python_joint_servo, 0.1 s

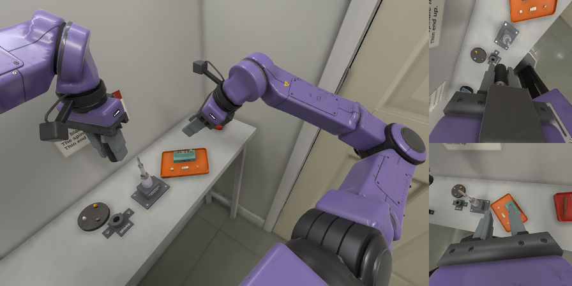R joints -32 86 -124 130 74 82 -15, 462 -289 195, 57 35 -74, 52 -85 0, 36. L joints 135 -7 64 63 108 106 150, 475 -92 224, 2 0 -100, -82 -57 -1, 27. Torso joints 613. Base. Camera 111 -56 533, 54 -48 -69, -67 -75 0
right.servo_j([-0.551, 1.497, -2.157, 2.272, 1.297, 1.428, -0.265])
right.gripper.move(0.036)
left.servo_j([2.348, -0.118, 1.124, 1.106, 1.889, 1.852, 2.617])
left.gripper.move(0.027)
torso.move(0.613)
base.move(0.000, 0.000, 0.000)

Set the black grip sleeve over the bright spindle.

right.servo_j([-0.548, 1.454, -2.144, 2.236, 1.258, 1.491, -0.318])
left.servo_j([2.244, -0.290, 1.094, 0.875, 1.876, 1.883, 2.570])
left.gripper.move(0.000)
